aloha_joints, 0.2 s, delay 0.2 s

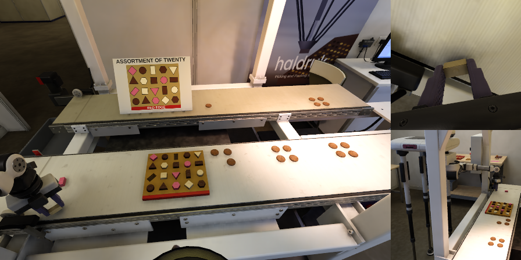R joints -103 86 93 94 94 88 148, 540 450 32, -1 -1 -100, 66 -75 0, 32. Torso joints 617. Base. Head -4 42. Camera 253 -5 615, 74 -5 -67, -7 -100 0
[-1.803, 1.507, 1.615, 1.636, 1.632, 1.538, 2.584, 0.30, 0.617, 0.000, 0.000, 0.000, -0.068, 0.739]

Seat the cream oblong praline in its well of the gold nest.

[-1.775, 1.516, 1.574, 1.722, 1.620, 1.581, 2.391, 0.26, 0.620, 0.000, 0.000, 0.000, -0.068, 0.741]
